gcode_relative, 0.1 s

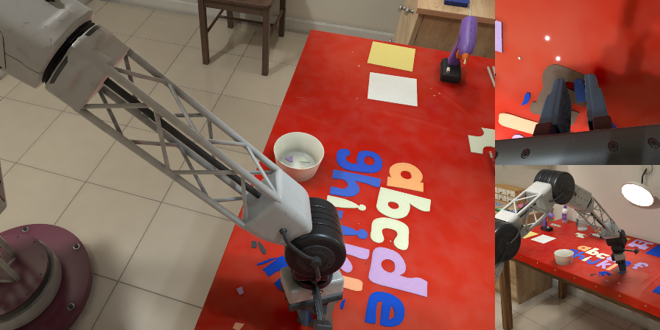R 794 731 785, 27 -7 -96, -25 -97 0, 19. Camera 974 512 1507, -57 29 -76, 46 89 0

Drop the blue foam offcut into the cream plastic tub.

G91 G1 X-0.9 Y0.2 Z-4.8 A-0.6 B-2.2 C0.2 S19.3
